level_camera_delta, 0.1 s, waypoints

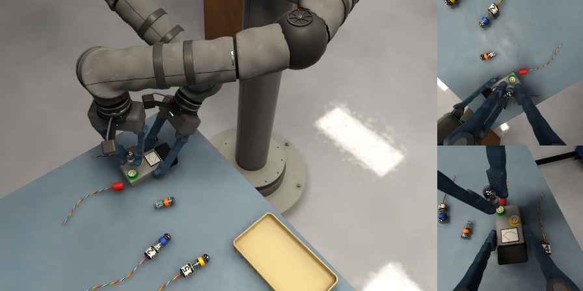R -161 764 532, -50 79 -36, -58 0 82, 59. L -198 690 488, 0 100 -1, -99 0 11, 17. Camera 786, 0 80 60, 100 0 0

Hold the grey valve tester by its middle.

R500501501500500500490 L497510498500499500483
